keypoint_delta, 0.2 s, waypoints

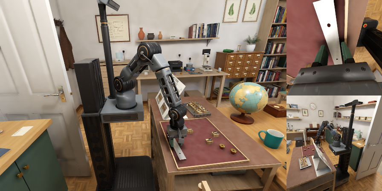R 161 533 605, 0 100 -1, -99 0 -16, 40. Base. Camera 574, -1 38 93, 100 3 0

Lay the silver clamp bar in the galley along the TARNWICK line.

R500514500499499502500499500 B500500500
